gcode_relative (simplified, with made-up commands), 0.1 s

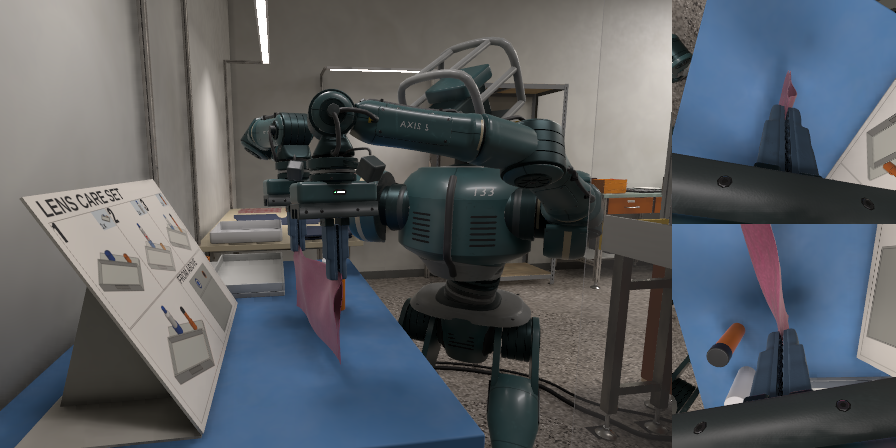R 376 -225 145, 5 6 -100, 74 -67 0, 2. L 517 -70 148, 7 7 -100, 75 -66 1, 2. Base. Camera 998 187 296, -87 -47 -15, -47 88 -1

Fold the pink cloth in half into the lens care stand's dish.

T1 G91 G1 X0.0 Y-5.3 Z7.2 A0.1 B-0.1 C2.0 S0.2
T2 G91 G1 X-4.7 Y0.7 Z6.8 A0.1 B0.4 C1.7 S0.0
